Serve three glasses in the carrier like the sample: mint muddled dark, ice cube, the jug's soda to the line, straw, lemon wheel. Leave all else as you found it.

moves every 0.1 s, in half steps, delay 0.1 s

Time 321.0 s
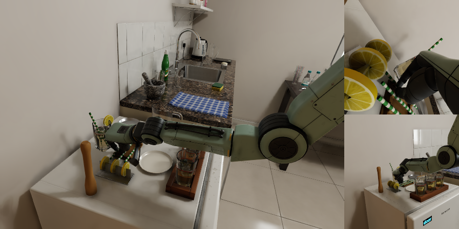C527 R456628414488587547408473528000t518543648i522564650m508553580r486549572e570564352

hold
R500500500m500501497r500501497
R500486500
R500468500t501504499i501494498m500501499r500501498
R503450497t500502499i500497499m500500501r500501500
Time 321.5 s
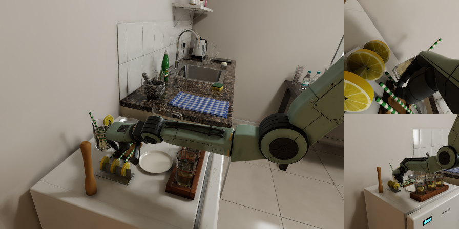C527 R456626414489587547408473528000t519543648i522564650m508554576r486550568e571564352

R509440494496500499500m500500503r500500502
R525438484485498499500i500498499m500499504r500499504
R543440472474496502500t501504499i501497499
R553438464468494503500t501505499i501496499
R556436457466494501500t501506499i501495499r500500499
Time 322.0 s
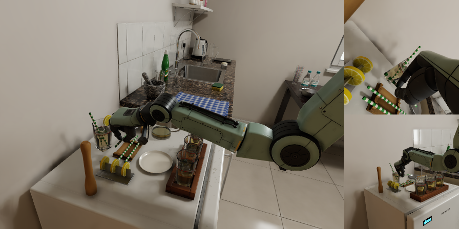C527 R463610408487593534408476530000t519542648i522565650m508553580r486550572e578567350

R558438457463494500500t501506499i501494498m500501498r500501498
R558438457463494500500i501493498m500501497r500501497
R558440459463494500500
R560442458461494500500t501507498m500500498r500501498
R562442456461494500500
